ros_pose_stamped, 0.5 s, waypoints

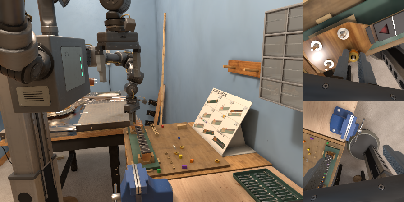R 381 -279 1343, 0 0 -100, -70 -72 0, 110. L 313 358 978, 0 0 -100, -41 -91 0, 19. Base. Camera 502 -921 1417, -5 97 -23, 100 4 -4
right_pose: {position: {x: 0.3810, y: -0.2795, z: 1.3425}, orientation: {x: 0.926, y: -0.377, z: -0.001, w: 0.000}}
right_gripper: {position: 0.1100}
left_pose: {position: {x: 0.3130, y: 0.3583, z: 0.9784}, orientation: {x: -0.977, y: 0.212, z: -0.002, w: 0.000}}
left_gripper: {position: 0.0185}
base: {forward: 0.0000, left: 0.0000, turn_left: 0.000}

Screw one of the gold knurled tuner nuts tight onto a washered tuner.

right_pose: {position: {x: 0.3812, y: -0.2798, z: 1.3423}, orientation: {x: 0.926, y: -0.377, z: -0.001, w: 0.000}}
left_pose: {position: {x: 0.3135, y: 0.3583, z: 0.9783}, orientation: {x: -0.906, y: 0.423, z: -0.001, w: 0.000}}
left_gripper: {position: 0.0000}
base: {forward: 0.0001, left: 0.0000, turn_left: 0.000}
